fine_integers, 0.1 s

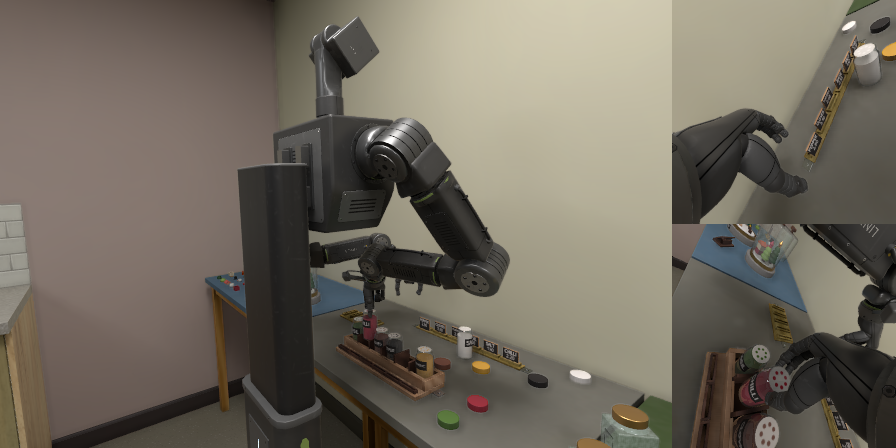R 241 107 957, 0 0 -100, 61 79 -1, 30, tips 13 15 104, 20 59 105, 5 58 105, -8 34 50, -15 29 52. L 463 169 957, 0 0 -100, -87 50 0, 58, tips 12 -4 105, 20 -75 106, 5 -75 106, -8 -34 55, -17 -32 51. Base. Camera -426 -726 1341, 55 83 -11, 83 -56 -3
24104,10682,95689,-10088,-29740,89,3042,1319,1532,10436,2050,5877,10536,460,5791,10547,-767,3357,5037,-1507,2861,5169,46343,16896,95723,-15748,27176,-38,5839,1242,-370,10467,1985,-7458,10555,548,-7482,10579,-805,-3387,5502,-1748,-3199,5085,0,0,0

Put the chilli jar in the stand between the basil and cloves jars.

24149,10621,94940,-10107,-29738,86,1601,1437,3919,9768,1879,4647,10227,506,4556,10132,-786,3363,5036,-1414,2874,5188,46339,16901,95716,-15745,27172,-17,5850,1252,-300,10461,1984,-7474,10554,551,-7488,10581,-807,-3386,5490,-1721,-3194,5087,-2,14,2
